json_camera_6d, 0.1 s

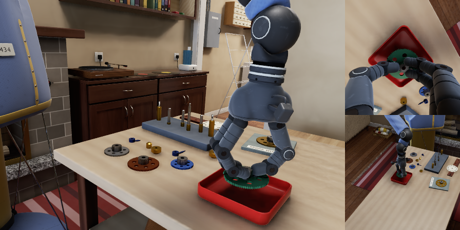R 143 113 498, -11 96 25, -99 -8 -10, 10, tips 0 -18 158, 15 12 160, -15 17 161. Camera 278, 4 -97 -26
{"arm": {"position": [0.143, 0.113, 0.498], "rotation": [0.078, 0.256, -0.963, -0.991, -0.083, -0.102], "gripper": 0.010, "thumb": [0.000, -0.018, 0.158], "index": [0.015, 0.012, 0.160], "middle": [-0.015, 0.017, 0.161]}}

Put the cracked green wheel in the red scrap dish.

{"arm": {"position": [0.144, 0.122, 0.500], "rotation": [0.078, 0.256, -0.964, -0.991, -0.083, -0.102], "gripper": 0.000, "thumb": [0.000, -0.010, 0.155], "index": [0.015, 0.008, 0.158], "middle": [-0.015, 0.006, 0.155]}}
